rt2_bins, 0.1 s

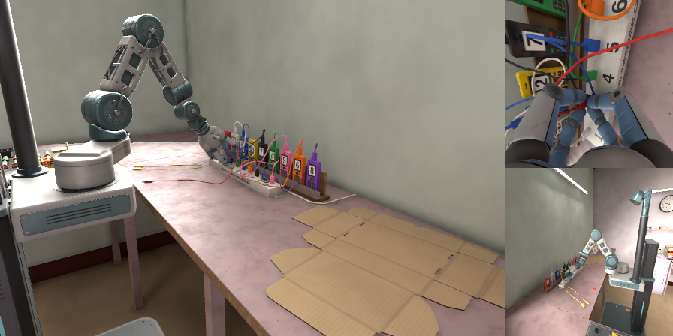R 601 195 60, 65 2 -76, -58 67 -47, 10, tips 0 -20 155, 9 0 152, 0 9 153, -20 0 156. Base. Camera -42 -921 416, 54 79 -30, 83 -56 1

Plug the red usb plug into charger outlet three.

0 128 127 126 129 126 130 255 128 128 128 128 128 128 128 128 128 128 128 128 128 128 128
